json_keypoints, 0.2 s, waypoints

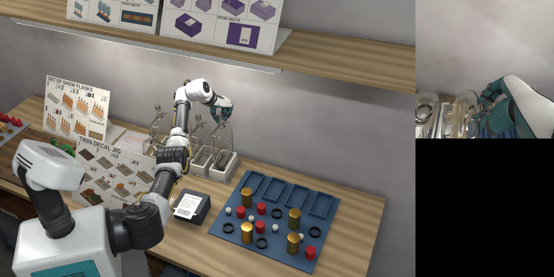R 638 -533 299, 0 0 -100, 43 -90 0, 17, tips 15 29 124, 24 62 125, 6 60 125, -11 43 56, -22 42 51. Base. Camera -670 -276 1328, 75 -11 -65, -21 -97 -8
{"arm": {"points": [638.7, -532.8, 418.8, 630.7, -516.3, 298.8, 646.3, -549.4, 298.8], "thumb": [15.1, 29.5, 123.9], "index": [24.0, 62.1, 125.4], "middle": [5.7, 59.9, 124.9], "ring": [-10.5, 43.0, 56.0], "little": [-22.1, 41.7, 51.0]}, "base": [0.0, 0.0, 0.000]}

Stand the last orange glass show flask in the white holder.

{"arm": {"points": [638.1, -532.7, 399.5, 633.3, -522.8, 279.5, 642.6, -542.5, 279.5], "thumb": [18.2, 54.1, 114.7], "index": [21.4, 47.5, 120.1], "middle": [5.7, 48.8, 119.0], "ring": [-10.8, 43.4, 55.9], "little": [-21.4, 40.9, 51.3]}, "base": [0.0, 0.1, 0.000]}
